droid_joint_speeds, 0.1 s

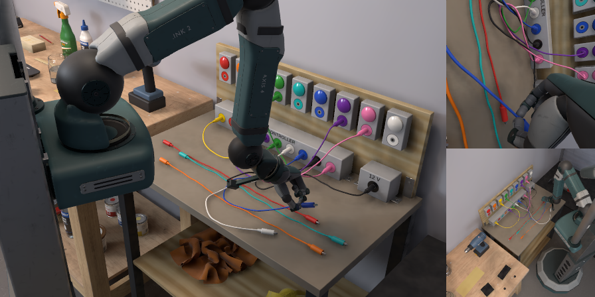R joints 2 59 128 -54 -51, 511 -32 911, 31 -48 -82, 80 60 -4, 0, tips 18 35 106, 19 52 108, 6 44 63. Torso joints 825. Base. Camera -62 -852 1656, 35 79 -51, 91 -41 -1

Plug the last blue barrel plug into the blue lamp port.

[-0.21, -0.60, -0.24, 1.10, -0.57, 1.00, 0.000, 0.000, 0.000, 0.000, 0.000, 0.000, 0.000, 0.000, 0.000, -0.001, 0.000, 0.000, 0.00]
